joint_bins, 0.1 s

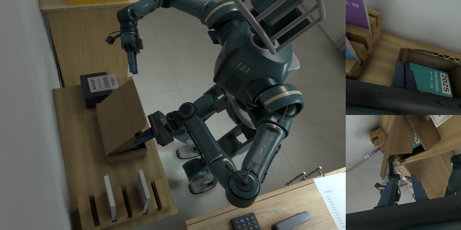R joints 61 60 -54 109 -58 59 61, 446 -124 199, 8 87 -48, -38 -42 -82, 34. L joints 89 44 -101 130 -155 83 98, 498 137 133, 83 1 -56, 3 -100 3, 2. Torso joints 349. Base. Camera 667 561 1036, -30 -46 -84, -93 32 16

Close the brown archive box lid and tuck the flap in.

123 123 130 119 140 131 123 80 128 128 128 128 128 128 128 0 128 128 128 128
